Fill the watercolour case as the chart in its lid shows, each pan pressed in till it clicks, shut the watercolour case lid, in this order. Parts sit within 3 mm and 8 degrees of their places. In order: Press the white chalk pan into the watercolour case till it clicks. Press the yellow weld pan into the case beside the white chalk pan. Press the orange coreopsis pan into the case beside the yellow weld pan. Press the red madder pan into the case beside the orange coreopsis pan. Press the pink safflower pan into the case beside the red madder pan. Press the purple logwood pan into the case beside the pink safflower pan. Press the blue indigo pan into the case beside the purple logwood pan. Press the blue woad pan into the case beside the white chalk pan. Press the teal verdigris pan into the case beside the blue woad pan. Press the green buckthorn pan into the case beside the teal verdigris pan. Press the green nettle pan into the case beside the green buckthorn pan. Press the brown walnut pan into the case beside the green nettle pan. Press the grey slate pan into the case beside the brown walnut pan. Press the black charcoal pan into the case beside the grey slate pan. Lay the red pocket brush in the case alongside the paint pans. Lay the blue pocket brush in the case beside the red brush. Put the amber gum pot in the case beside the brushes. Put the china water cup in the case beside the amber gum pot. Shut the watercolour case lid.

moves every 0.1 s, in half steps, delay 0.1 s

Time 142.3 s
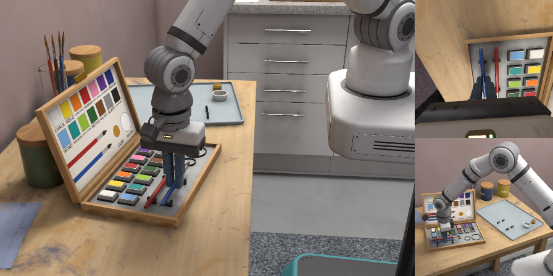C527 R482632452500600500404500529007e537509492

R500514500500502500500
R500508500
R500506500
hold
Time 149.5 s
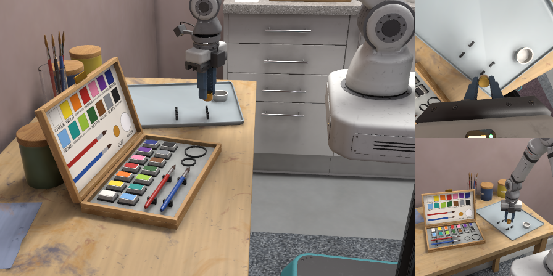C527 R496624542500600501563499578024e548488541

R480502362497552501500
R479500364497552501500
R479500364499550502500
R479502364500548500500
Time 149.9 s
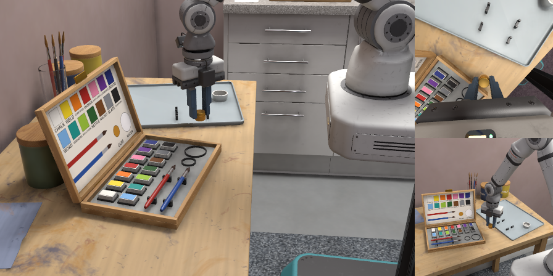C527 R492624513500600501587500549024e546490526

R479506371498542499500
R480514384497530501500
R484524412499516502500
R491532450
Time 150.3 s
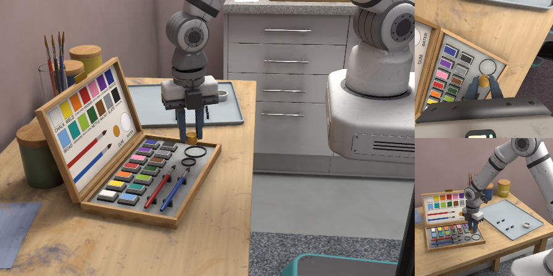C527 R488626487500600501597500524024e543495512

R497530479
hold
hold
hold
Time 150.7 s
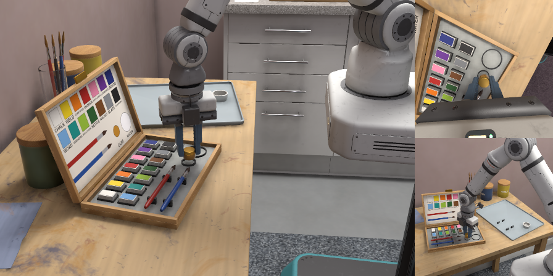C527 R487631483500600500597500523024e539499507

hold
R498508503
R498514503
R498514503
R499510502
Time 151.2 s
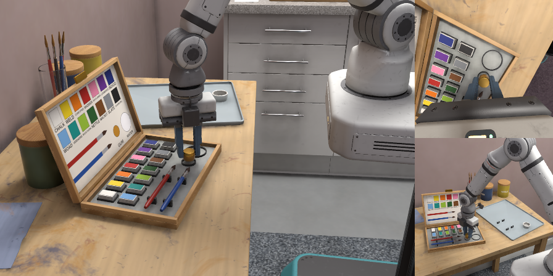C527 R487632483500600500597500523024e538500507

R500508500
R500508500
hold
hold
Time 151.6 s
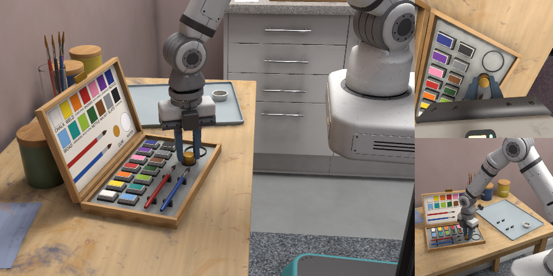C527 R487634483500600500597500523024e537501507

R500500500500502500515
hold
hold
hold
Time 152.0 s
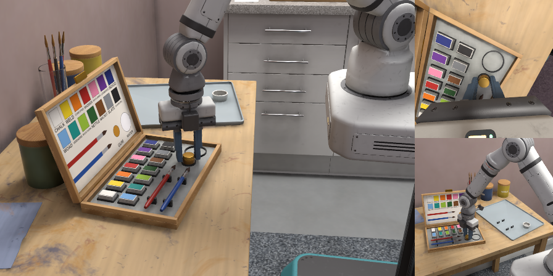C527 R487634483500600500597500523032e537501507

R500496500
R500482500
R501466506
R508456536
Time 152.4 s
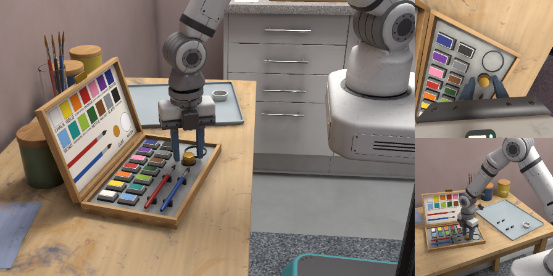C527 R487634483500600500597500523039e538500507

R516458573
R520472604
R525486622
R527496630
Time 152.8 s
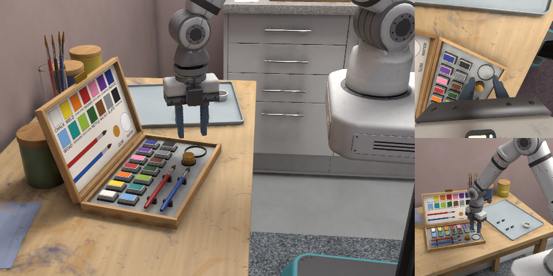C527 R489625497500600500597500523039e544493516

R526500632
R526500632
R526500632
R528500633
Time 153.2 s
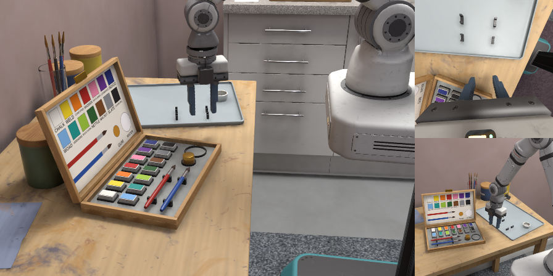C527 R495625525500600500597500523039e547489530

R526500632500500500500
R526500632
R525502631
R522512620
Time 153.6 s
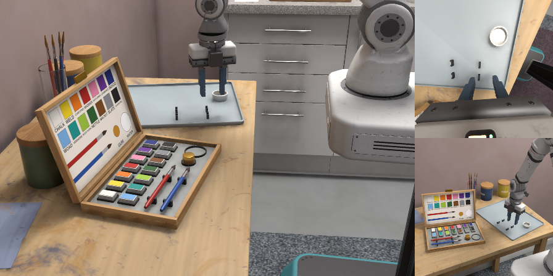C527 R500625553500600499597501523039e550488545

R518522600
R512532564
R505534529
R502522508
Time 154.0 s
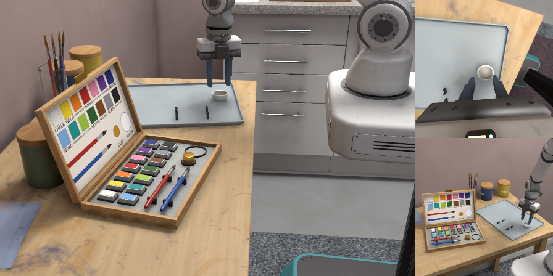C527 R504628573500600499597501522039e549490556

R499508502
hold
hold
R500500500500500500514
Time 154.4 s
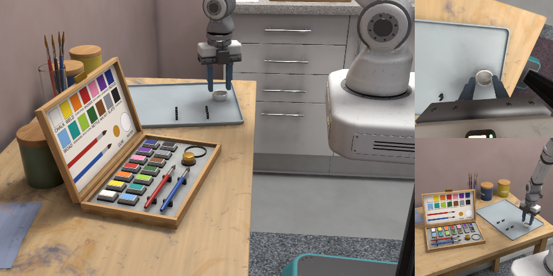C527 R504632575500600500597500523039e547492557

hold
hold
hold
R501506498
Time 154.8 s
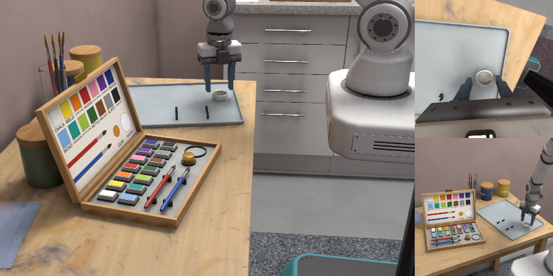C527 R504632575500600500597500523053e547492558

R503516499
R503522499
R502522501
R500516500
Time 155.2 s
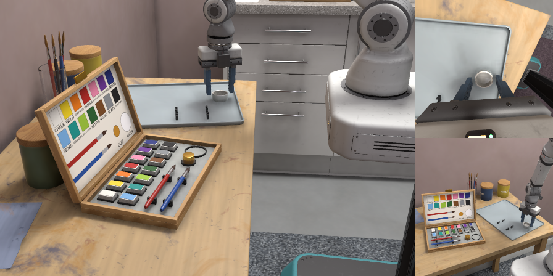C527 R505634575500600500597500523053e545493558

hold
hold
hold
R500498500500500500484
hold
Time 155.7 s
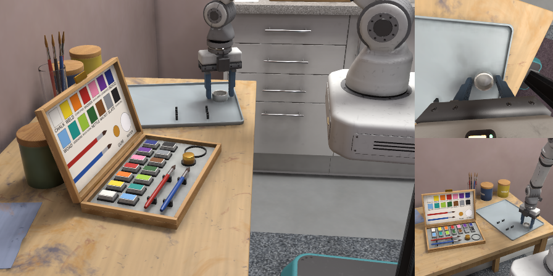C527 R505637575500600500597500523053e543495559

R500500500
hold
hold
hold
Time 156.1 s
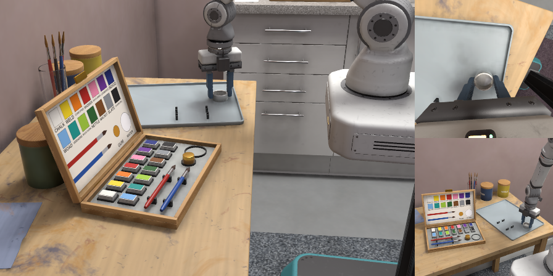C527 R505636575500600500597500523043e543495559

R500490500
R500472500
R499456483
R492446453
R485452422
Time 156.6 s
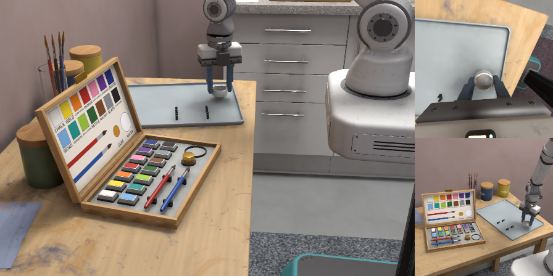C527 R505631574500600500597500523043e547492557

R481472401
R481490391
R480498389
R478500387
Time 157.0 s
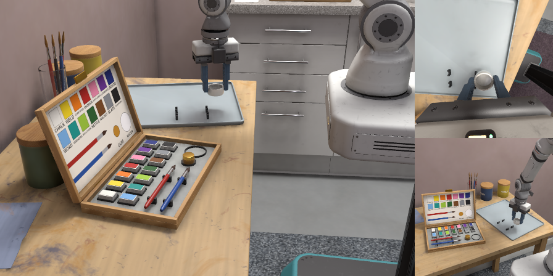C527 R501625554500600500597500523043e550487545

R478500387
R478500387
R479500386
R478502387
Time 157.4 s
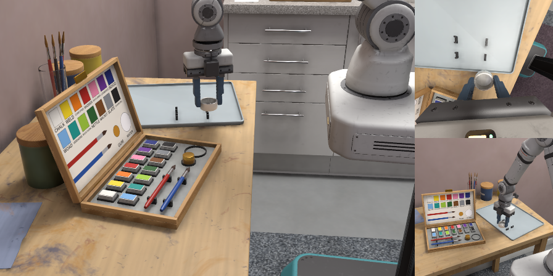C527 R497624530500600500597500523043e548488533

R478502387
R479506390
R480512396
R485524418500502500500
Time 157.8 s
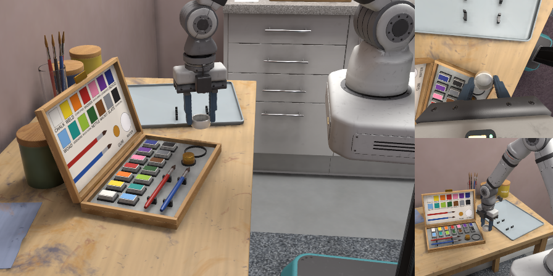C527 R492625506500600500597500523043e545491521

R490532451
R496528481
R498514496
R500504500
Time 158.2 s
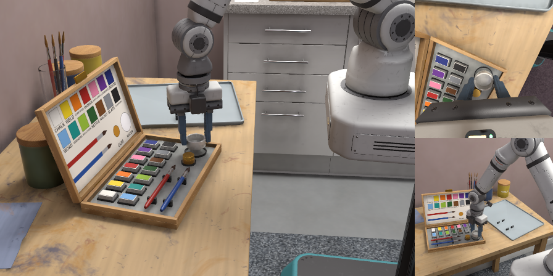C527 R490630494500600501598500522043e541496513

hold
hold
R501506503
R501512503
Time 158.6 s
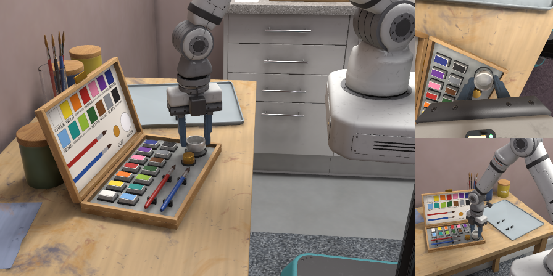C527 R490631494500600500598500522043e540496513

R499514502
R500510500
R500508500
R500506500
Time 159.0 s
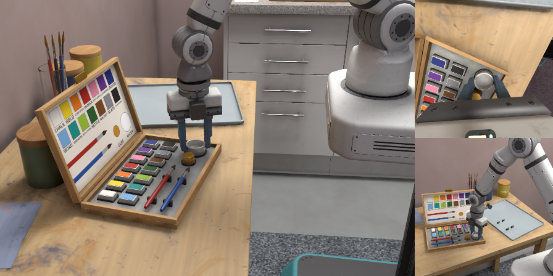C527 R490634494500600500598500522043e539498513

R500504500
hold
hold
R500502500500500500513
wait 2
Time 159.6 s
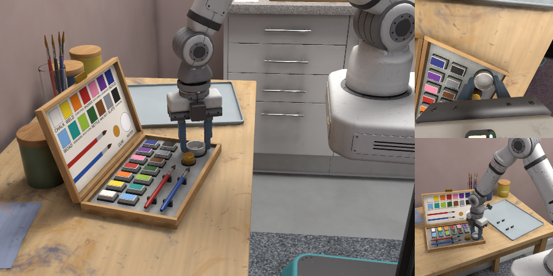C527 R490634494500600500598500522043e538498513

hold
hold
hold
R500490500
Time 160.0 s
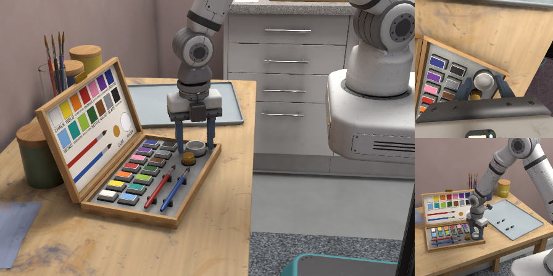C527 R490635494500600500598500522056e538498513

R500474500
R498452499500494500500
R495428497500486500500
R482412491500472500500
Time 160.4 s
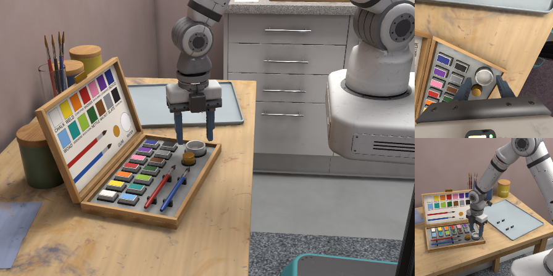C527 R490627494500600500597500525056e541496514

R465408485500454500500
R447412479501442498500
R436420474501440498500
R431424471500442500500
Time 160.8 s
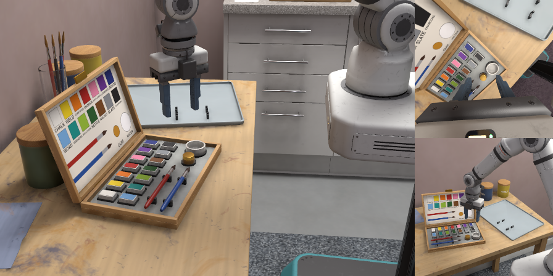C527 R481608491500600500583500556056e548490516

R427426469500442500500
R426428471500442500500
R424430471500444500500
R419438475500452500500
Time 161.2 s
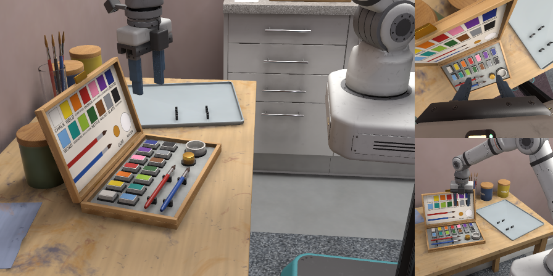C527 R466592484500600500551500586056e545493515

R410446482500462500500
R405464490500476500500
R406482500500490500500
R420496507
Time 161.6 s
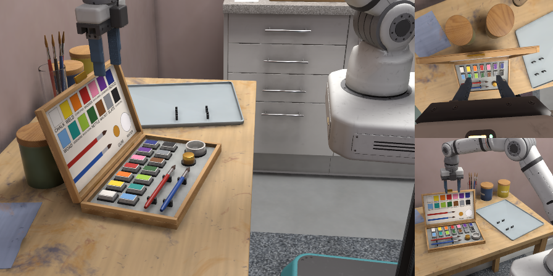C527 R447582481500600500529499596056e534502512

R441502508499500502500
R465502504
hold
R497500501
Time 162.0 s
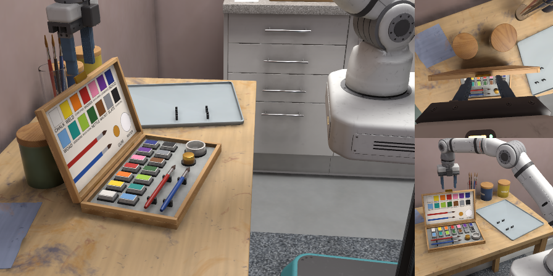C527 R436582482500600500529500596056e524513511

hold
hold
R503510499500500500494
R504520498
R501524498
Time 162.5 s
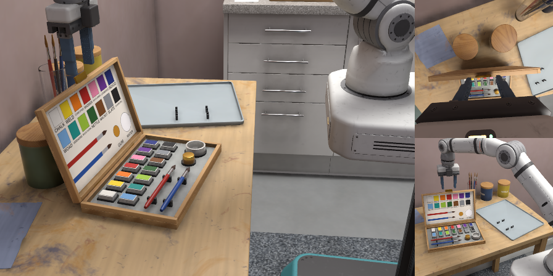C527 R436583482500600500529500596056e524513511

R500522500
R500514500
hold
hold
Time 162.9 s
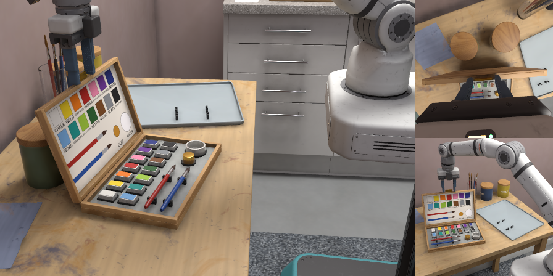C527 R436587482500600500529500596050e523514511

hold
R502500501500500500486
hold
hold
hold
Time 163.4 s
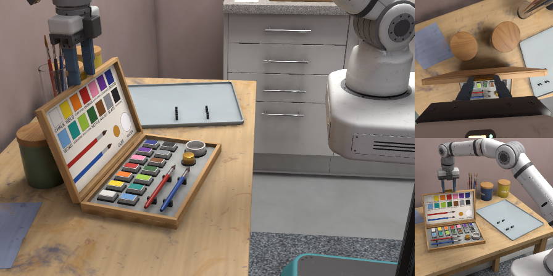C527 R436587482500600500529500596043e523513511

R502498501
R511494497
R526492493
R543488487
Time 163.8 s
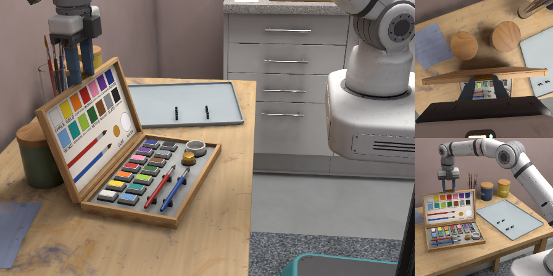C527 R437587481500600500529500596040e524513511

R558488482
R569492480
R575494478
R578502478
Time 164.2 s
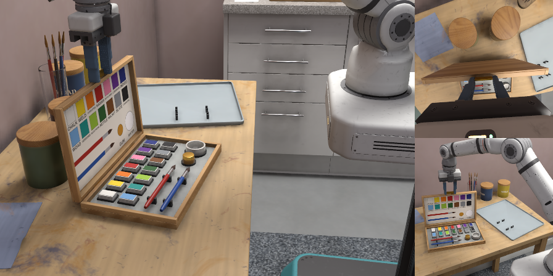C527 R448585478499600500529501596040e533504510

R578508478
R578516478
R575522478502498497500
R569528480
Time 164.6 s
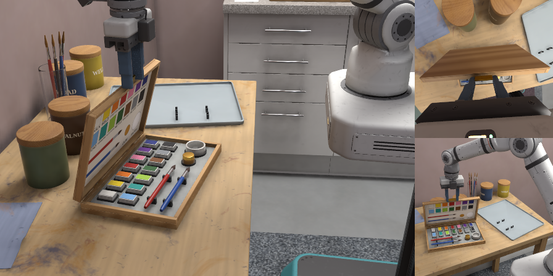C527 R464587473499600500529500596040e543495510

R567534480
R564542481
R561548481
R556552483
